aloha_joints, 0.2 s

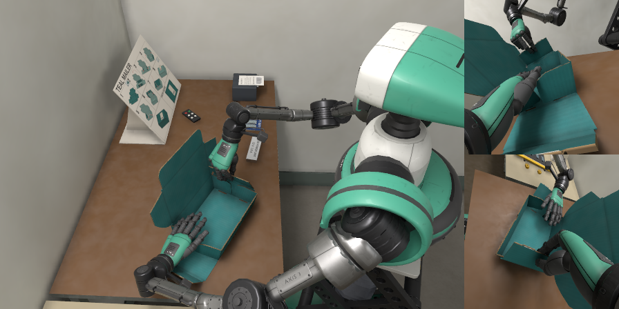R joints 42 26 -43 102 58 -89 -25, 440 -51 130, -6 -19 -98, 27 94 -20, 0, tips 15 40 124, 24 51 126, 7 53 126, -11 43 56, -22 41 51. L joints 46 36 -59 48 132 -79 -102, 465 173 10, -15 -50 -85, -6 86 -50, 28, tips 54 -104 74, 26 -141 101, 4 -153 102, -17 -144 97, -39 -123 85. Torso joints 317. Base. Camera 107 677 1028, 29 -65 -71, -92 -39 -2
[0.810, 0.631, -1.029, 0.835, 2.311, -1.383, -1.781, 0.29, 0.054, -0.104, 0.074, 0.026, -0.141, 0.101, 0.004, -0.153, 0.102, -0.017, -0.144, 0.097, -0.039, -0.123, 0.085, 0.729, 0.458, -0.745, 1.781, 1.008, -1.547, -0.429, 0.00, 0.015, 0.040, 0.124, 0.024, 0.051, 0.126, 0.007, 0.053, 0.126, -0.011, 0.043, 0.056, -0.022, 0.041, 0.051, 0.317, 0.000, 0.000, 0.000]

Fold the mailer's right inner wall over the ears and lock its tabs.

[0.818, 0.608, -1.041, 0.792, 2.303, -1.397, -1.768, 0.29, 0.055, -0.104, 0.074, 0.026, -0.144, 0.097, 0.004, -0.153, 0.102, -0.018, -0.144, 0.097, -0.041, -0.119, 0.089, 0.674, 0.539, -0.685, 1.815, 1.067, -1.514, -0.489, 0.01, 0.015, 0.039, 0.124, 0.024, 0.052, 0.126, 0.007, 0.054, 0.126, -0.011, 0.043, 0.055, -0.021, 0.041, 0.051, 0.317, 0.000, 0.000, -0.001]
